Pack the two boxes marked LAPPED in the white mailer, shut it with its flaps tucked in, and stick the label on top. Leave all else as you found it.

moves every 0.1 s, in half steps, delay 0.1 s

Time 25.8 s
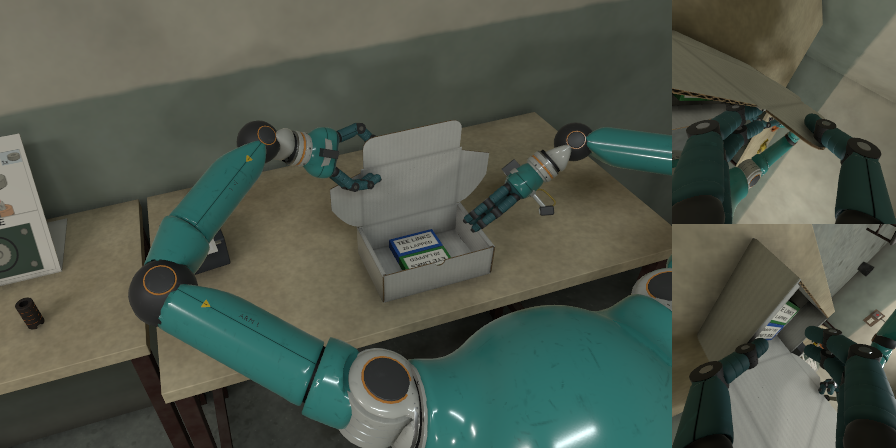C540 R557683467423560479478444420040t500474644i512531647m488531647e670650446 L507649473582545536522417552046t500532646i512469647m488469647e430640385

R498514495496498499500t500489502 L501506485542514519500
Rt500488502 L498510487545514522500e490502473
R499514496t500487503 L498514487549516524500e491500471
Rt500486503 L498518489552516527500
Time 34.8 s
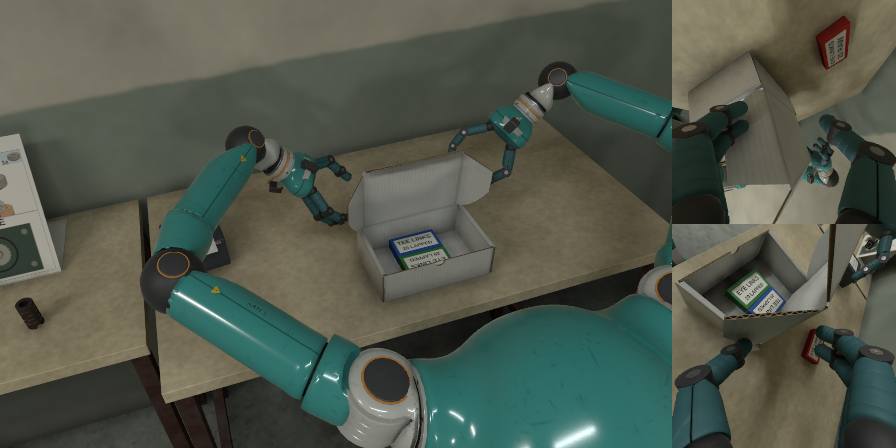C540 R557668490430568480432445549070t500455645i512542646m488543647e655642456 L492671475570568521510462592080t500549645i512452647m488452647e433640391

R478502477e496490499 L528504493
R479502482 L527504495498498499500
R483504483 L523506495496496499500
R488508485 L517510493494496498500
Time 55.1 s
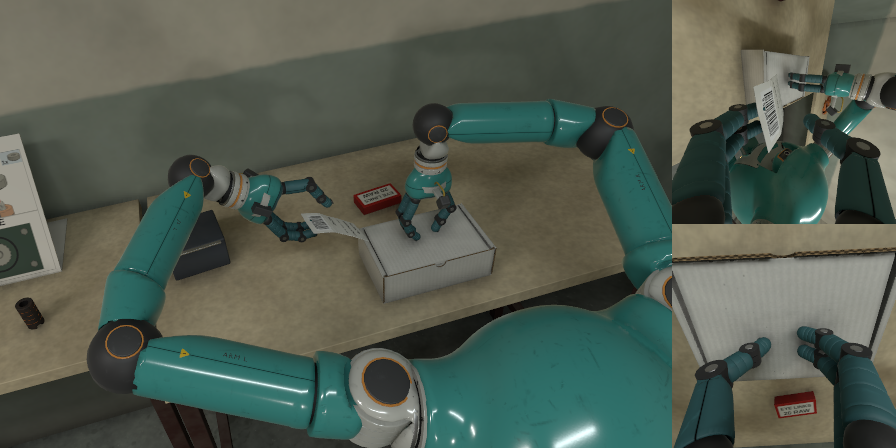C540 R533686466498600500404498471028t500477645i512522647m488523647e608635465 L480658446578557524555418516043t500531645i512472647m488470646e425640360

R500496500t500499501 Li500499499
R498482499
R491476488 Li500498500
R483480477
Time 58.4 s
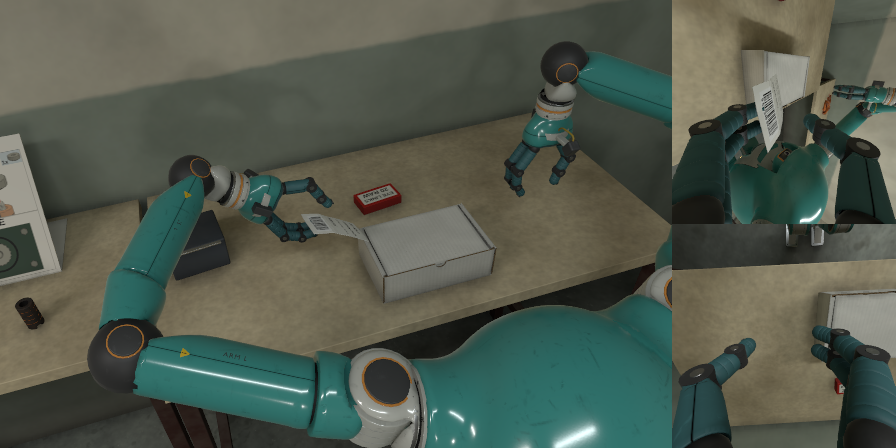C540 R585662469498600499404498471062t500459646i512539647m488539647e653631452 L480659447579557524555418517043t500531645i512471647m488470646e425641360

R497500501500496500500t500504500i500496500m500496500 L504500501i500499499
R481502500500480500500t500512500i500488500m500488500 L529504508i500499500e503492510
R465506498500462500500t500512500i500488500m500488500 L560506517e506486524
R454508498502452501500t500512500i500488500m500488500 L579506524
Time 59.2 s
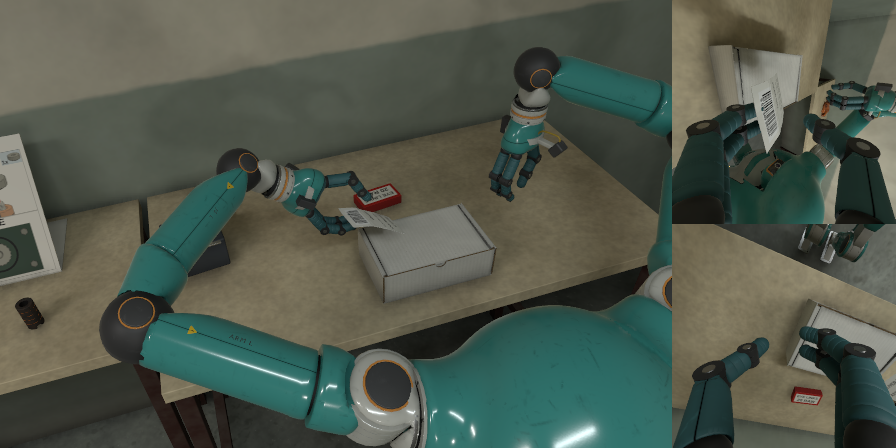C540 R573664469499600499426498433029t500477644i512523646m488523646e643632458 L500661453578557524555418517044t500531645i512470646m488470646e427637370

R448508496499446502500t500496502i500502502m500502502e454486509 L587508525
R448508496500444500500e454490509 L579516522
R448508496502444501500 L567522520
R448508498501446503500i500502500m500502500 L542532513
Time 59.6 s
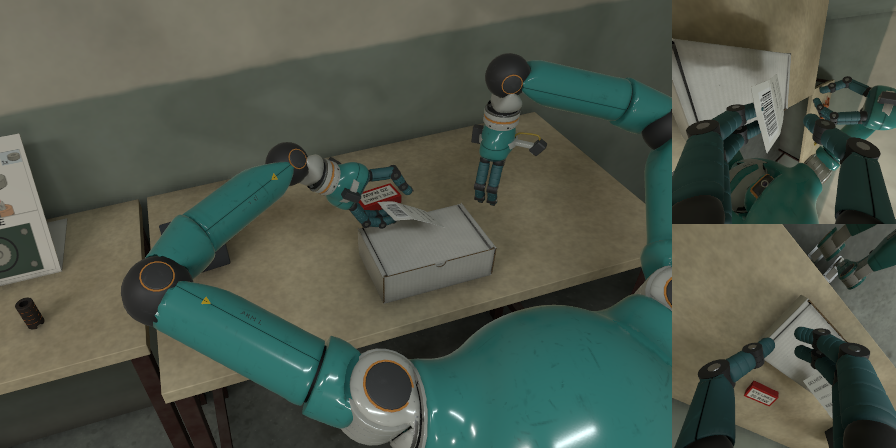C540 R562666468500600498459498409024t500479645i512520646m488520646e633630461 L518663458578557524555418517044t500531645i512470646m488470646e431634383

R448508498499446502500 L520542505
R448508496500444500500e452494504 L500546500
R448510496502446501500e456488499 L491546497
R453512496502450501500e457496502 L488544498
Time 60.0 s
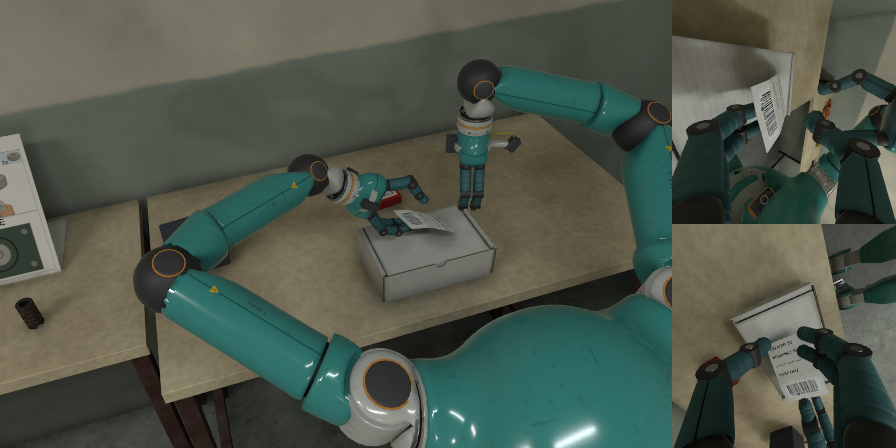C540 R551668467500600497499497400028t500477645i512522646m488522646e622631463 L524671460578557524555418517044t500531645i512470646m488470646e433636387

R459520496500458500500e462508506 L491540497
R463534495500476500500 L494524498
R469546493
R479546494 Li500500501
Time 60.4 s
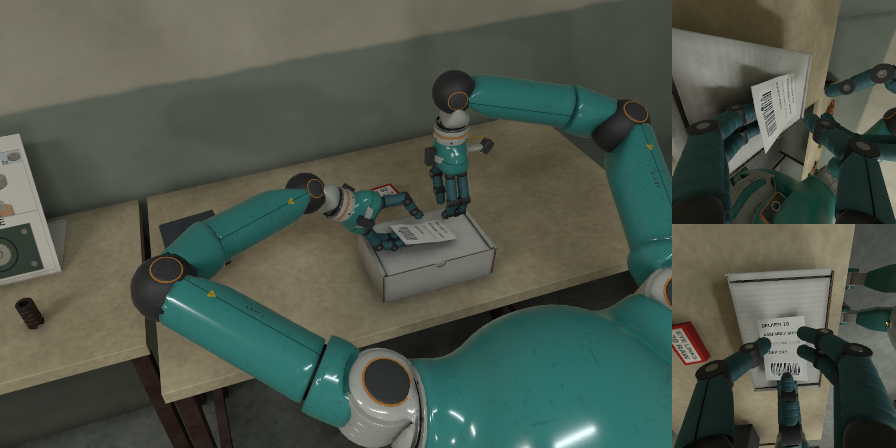C540 R541672466501600498528498404028t500477645i512522646m488522646e613632464 L522679459578557524555418517044t500531645i512470646m488470646e431639387

R489540496499500502500
R496536499
R500536500
R500534500
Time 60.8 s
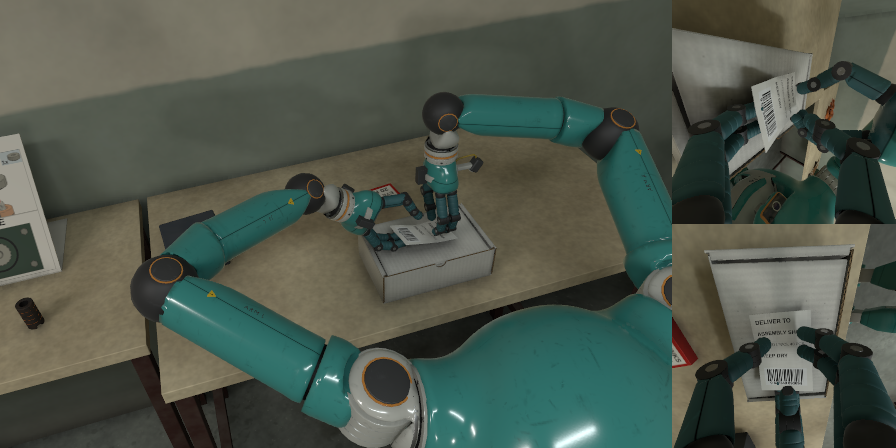C540 R538681465501600498529498404028t500477645i512522646m488522646e611636466 L522679459578557524555418517044t500531645i512470647m488470646e431639386

R500532500 Li500501499
R500518500
hold
Rt500498501
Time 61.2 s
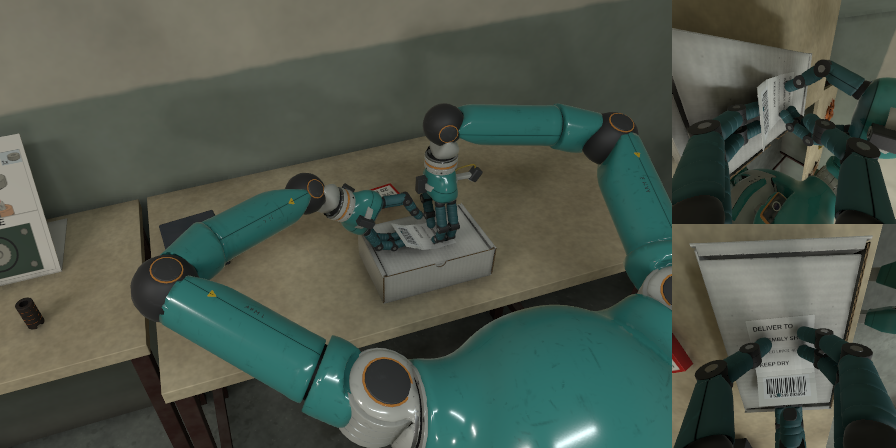C540 R538686466500600499529499404028t500478645i512522646m488522646e612639466 L522679459578557524555418517044t500531645i512470647m488470646e431639387

hold
L497500501
Rm500500501 L492502499
Rt500497502 L486502497
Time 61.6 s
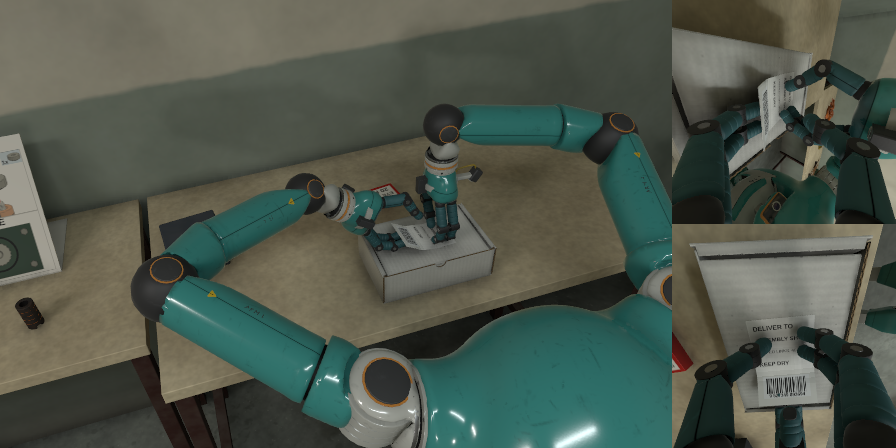C540 R538686466500600499529499404028t500478645i512522646m488522646e612639466 L522679459578557524555418517044t500531645i512470647m488470646e431639387

L482500496i500500499
L479498494
Rm500501501 L472498494
Rt500496502m500500499 L474498495
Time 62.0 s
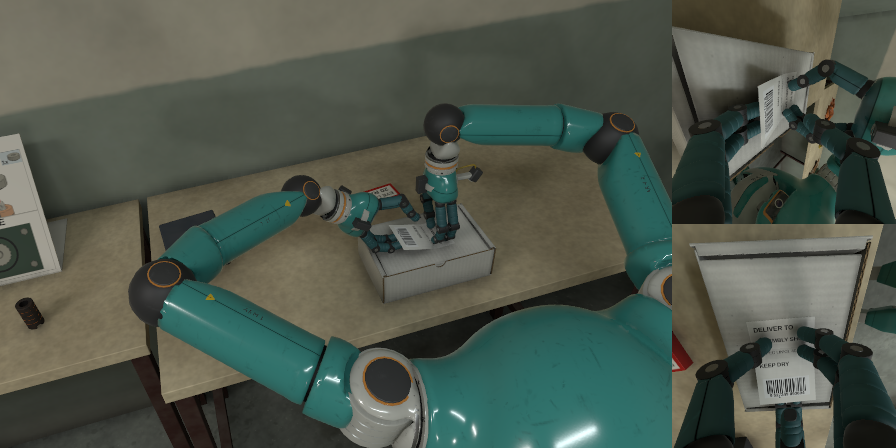C540 R538686465499600499530499404027t500478645i512522646m488523647e612639466 L519679458579557524554418516043t500531645i512471647m488470646e430640384

Rt500495502m500500499 L482498498
Rt500494502 Li500499500
hold
Rt500493502
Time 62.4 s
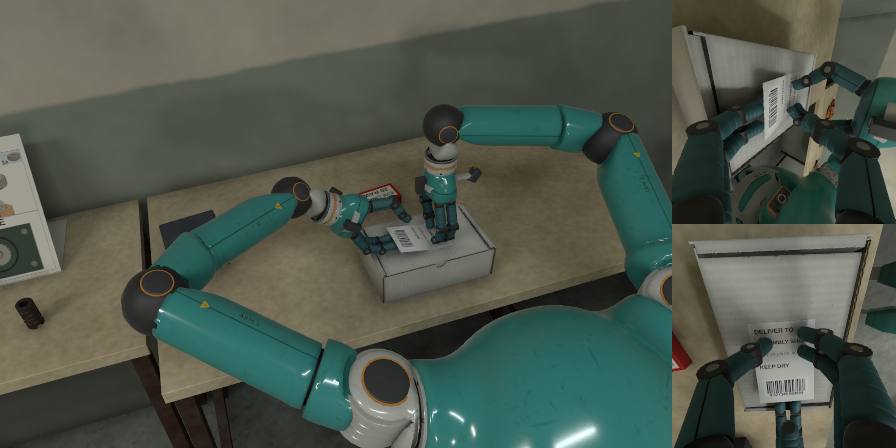C540 R538686465500600499529499404027t500479645i512522646m488523646e612639466 L516679458578557524555418517044t500531645i512470646m488470646e429640382

hold
hold
Rt500493502
L501502503
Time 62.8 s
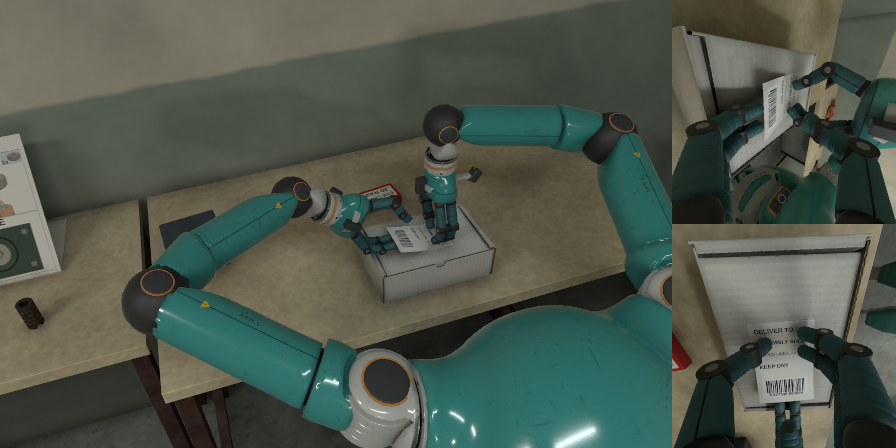C540 R538686465500600499530499404027t500478645i512522646m488523646e612639466 L516679458578557524555418517044t500531645i512470646m488470646e429640382

Rt500492503
hold
hold
Rt500491503 L485500499
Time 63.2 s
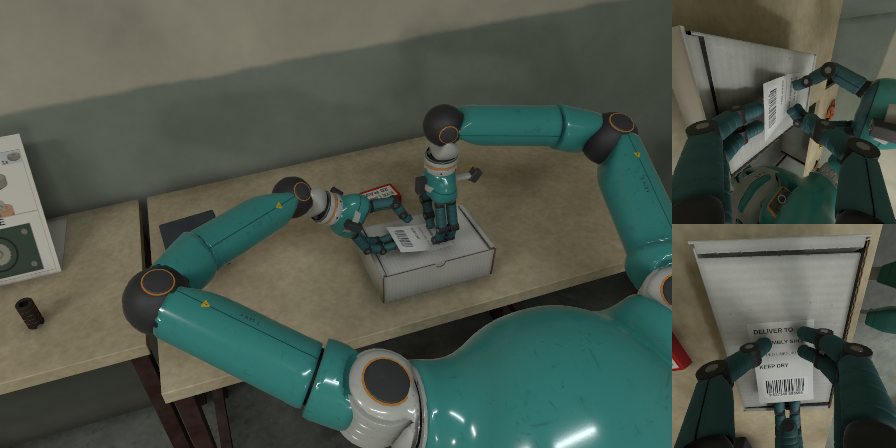C540 R538686465500600499530499404028t500478645i512522646m488523646e612639466 L517679458578557524555418517044t500531645i512470646m488470646e429640382

R503516503 L470498494
L461494490
R503512503 L455488488
R503498503t500491502e499492497 L444476484
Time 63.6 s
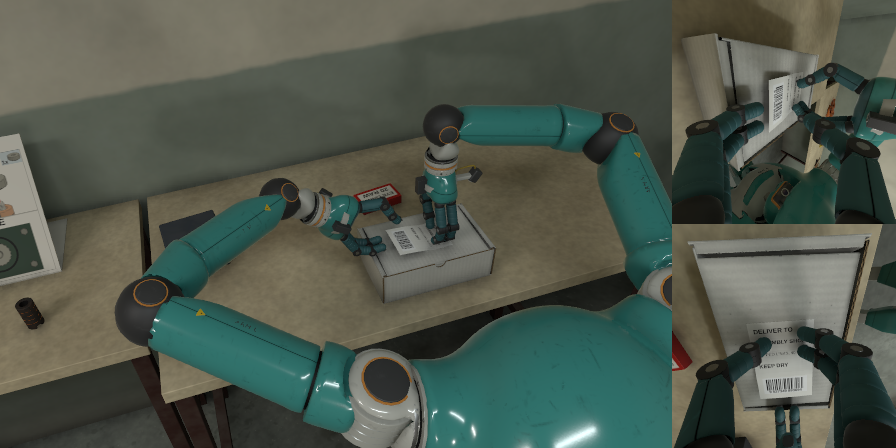C540 R538686465500600499529499404028t500477646i512522646m488523646e612639466 L509678455578557524555418516044t500531645i512470646m488470646e427641377

R501482504t500491502 L434466483
R485474499 L426454480
R469478493t500503499 L425450478
R459494490t500507498 L425448478
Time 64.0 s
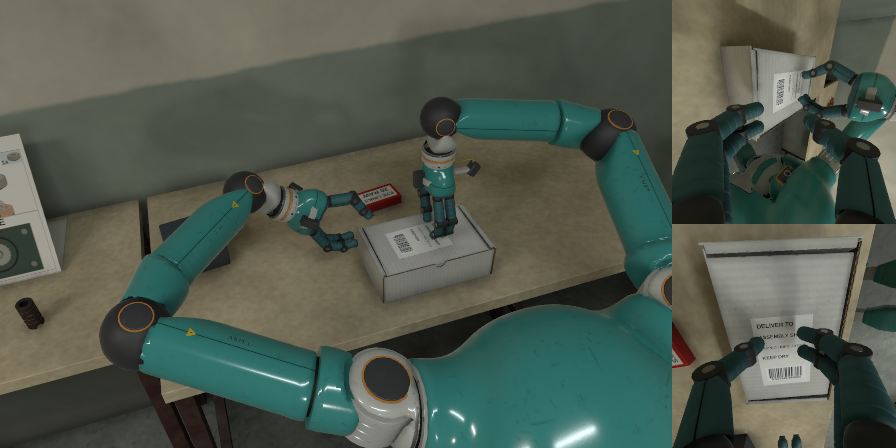C540 R535682465500600498529498404036t500470647i512522646m488523646e608636465 L494669451578557524555418517044t500531645i512470646m488470646e425641366

R463510491 L427450478
R478522496 L441458481
R492526499 L458468487
R498522499t500501500 L479484494
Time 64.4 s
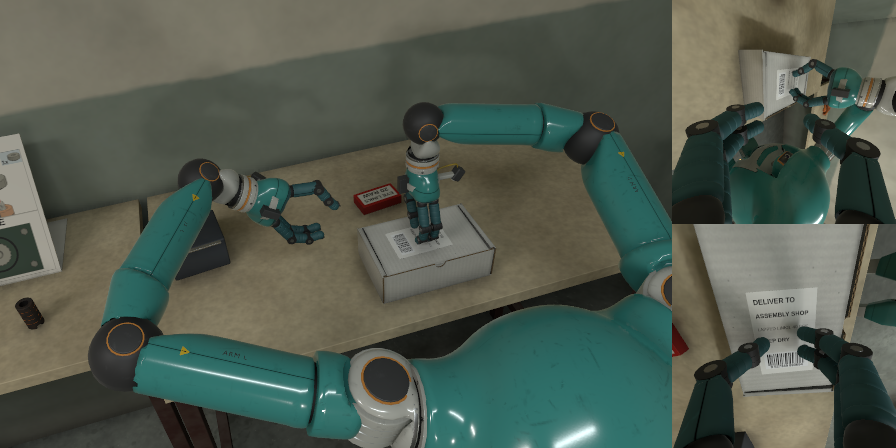C540 R529685464501600498529498404030t500476646i512522646m488523646e603638465 L481660447578557524555418517044t500531645i512470646m488470646e425641361

R500516500 L492496497
R500514500
R501512498
R501496498e499494497
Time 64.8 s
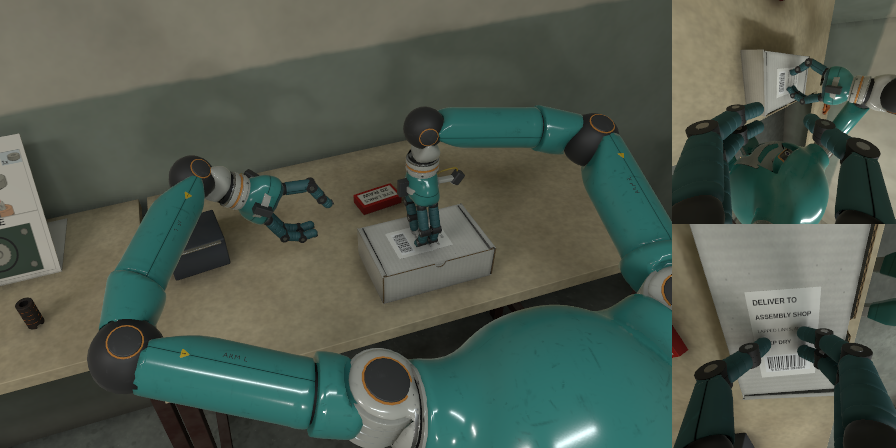C540 R529686464500600499529499404029t500477645i512522646m488523646e603638466 L480659446578557524555418516044t500531645i512470646m488470646e425641360

R499480497e496484494 L499500502e503494499
R483472494
R468478489
R458498487
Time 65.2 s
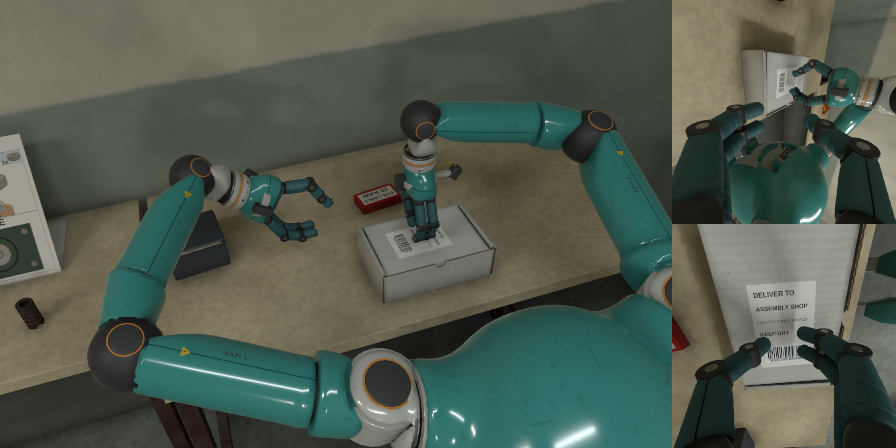C540 R526681462500600498529498404029t500476646i512522646m488523646e599636464 L480659447578557524555418517044t500531645i512470646m488470646e425640360

R459512490
R475522493
R492524497
R500522500
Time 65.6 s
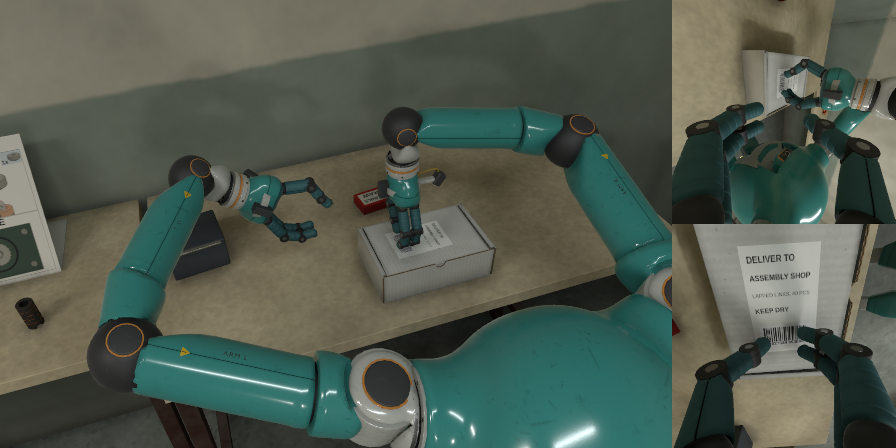C540 R520685461501600498529498404029t500476646i512522646m488523646e594638463 L480659447579557524555418517044t500531645i512470646m488470646e425640360

R500516500
R500514500
hold
Rt500499501
Rt500498501
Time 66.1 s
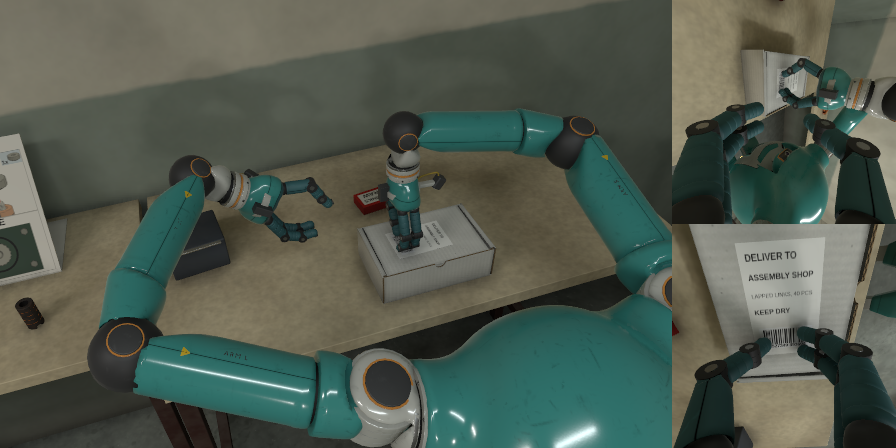C540 R520686461500600499529499404028t500478645i512522646m488523646e594638464 L480659447578557524555418517044t500531645i512470646m488470646e425640360

hold
hold
hold
Rt500497502 L497500501
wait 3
R500488500t500487501i500509500m500509500
R503462499t500476501i500517500m500516500e499476491
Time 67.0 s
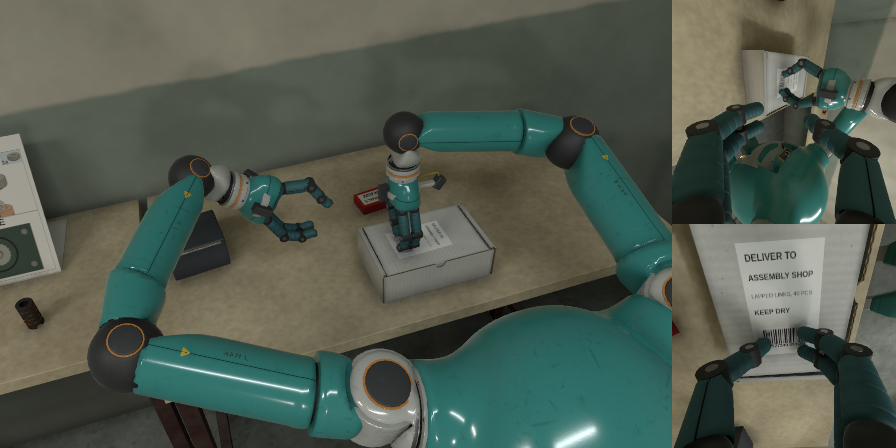C540 R520686461500600499529499404029t500477645i512523646m488523646e594638463 L480659447578557524555418517044t500531645i512470646m488470646e425640360

R508438501t500481500i500515500 L500500500
R523434502t500493499m500509500
R554448509t500501499
R584464515t500503499e576486508
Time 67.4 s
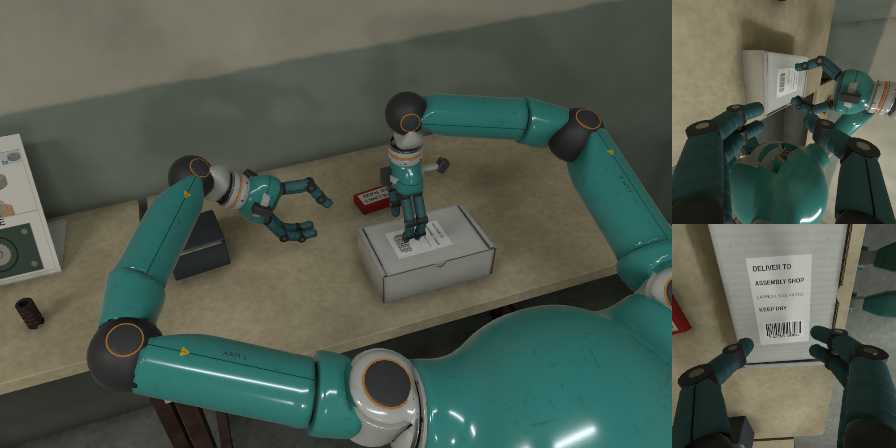C540 R522675461500600498529498404064t500457646i512538647m488537646e595633462 L480659447579557524555418516044t500531645i512470646m488470646e425640360

R601476519t500502500e595488506
R608482518
R608486518
R608486519501500498500e601502491
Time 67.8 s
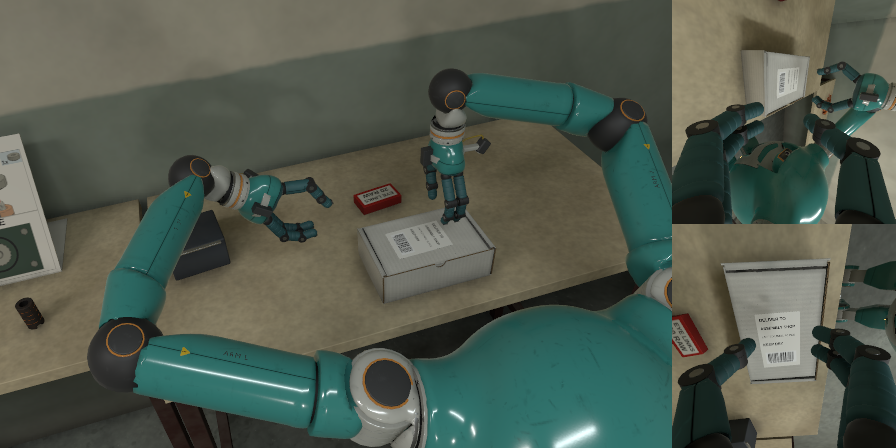C540 R543669465500600498529498404062t500460645i512539646m488539646e614630463 L480659447579557524555418517044t500531645i512470646m488470646e425640360

R608486519e600486476
R608486518e600490470
R602486517e589500470
R594488517e576506472
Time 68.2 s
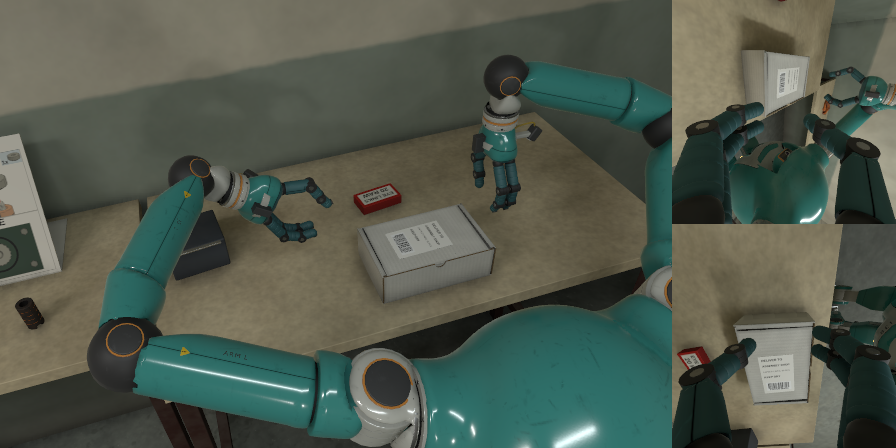C540 R566666469500600499529499404062t500460646i512539646m488539646e636630459 L480659447579557524554418517044t500531645i512470646m488470646e425640360

R576490514
R556494509
R530496504
hold
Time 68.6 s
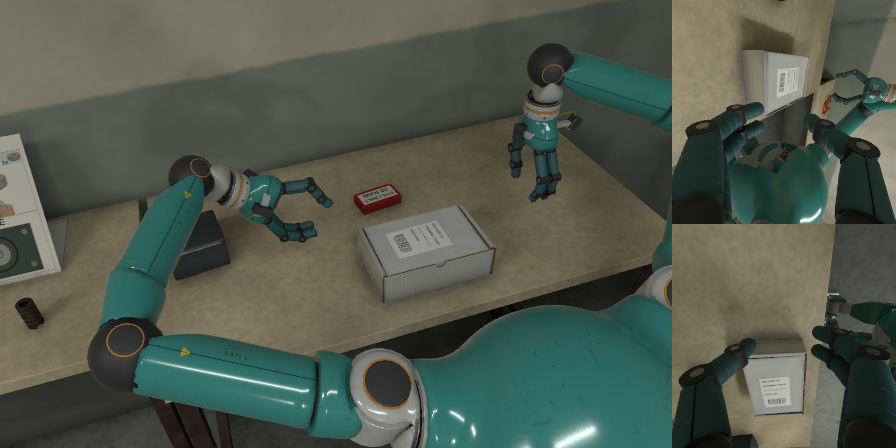C540 R583664471501600498529498404062t500460646i512539646m488539646e650631454 L480659447579557524555418517044t500531645i512470646m488470646e425640360

hold
hold
hold
hold
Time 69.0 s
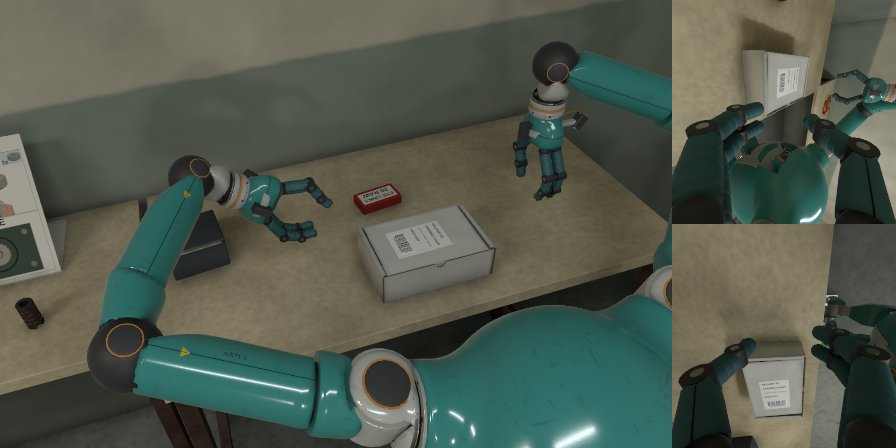C540 R584663471501600498529498404062t500460646i512539646m488539646e651631454 L480659447579557524555418517044t500531645i512470646m488470646e425640360

hold
hold
hold
hold
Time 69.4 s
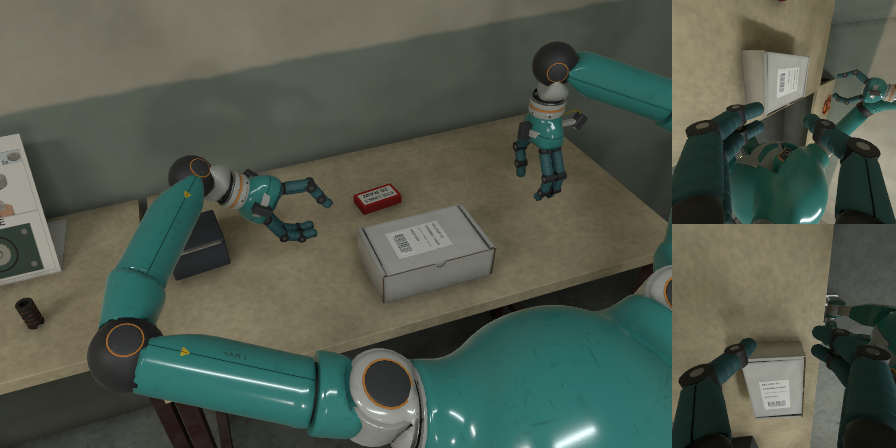C540 R584663471501600498529498404062t500460646i512539646m488539646e651631454 L480659447579557524555418517044t500531645i512470646m488470646e425640360

hold
hold
hold
hold
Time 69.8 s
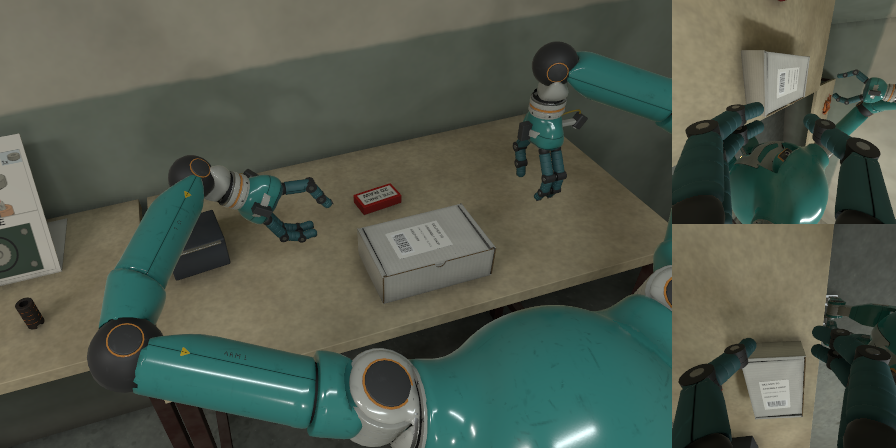C540 R584663471501600498529498404062t500460646i512539646m488539646e651631454 L480659447579557524555418517044t500531645i512470646m488470646e425640360

done
